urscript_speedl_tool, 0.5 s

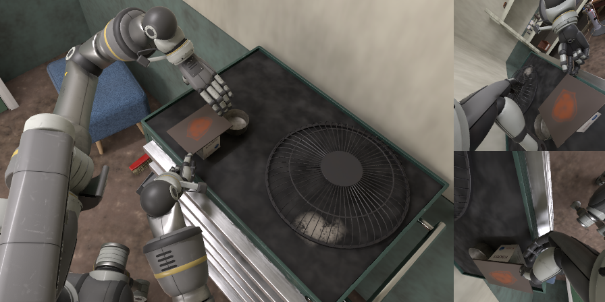R -89 814 516, 19 8 98, -2 100 -8, 16, tips 13 27 103, 20 55 105, 5 55 104, -8 34 55, -18 33 50. L -55 728 638, 20 97 11, -64 5 76, 81, tips 13 31 89, 18 -110 90, 3 -110 91, -10 -111 88, -26 -105 70. Camera 875, 0 83 55, 100 0 0

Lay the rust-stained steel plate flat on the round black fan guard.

speedl(in_tool([0.003, -0.004, 0.059, 0.00, -0.02, 0.00]), a=5) # right
rq_move(190) # right
set_thumb([-0.001, -0.012, 0.003]) # right
set_index([0.000, 0.002, 0.002]) # right
set_middle([0.000, 0.001, 0.002]) # right
set_ring([0.000, 0.000, 0.000]) # right
set_little([0.000, 0.000, 0.000]) # right
speedl(in_tool([0.000, 0.000, 0.000, 0.00, 0.00, 0.00]), a=5) # left
rq_move(1) # left
set_thumb([0.000, 0.000, 0.000]) # left
set_index([0.000, 0.000, 0.000]) # left
set_middle([0.000, 0.000, 0.000]) # left
set_ring([0.000, 0.000, 0.000]) # left
set_little([0.000, 0.000, 0.000]) # left
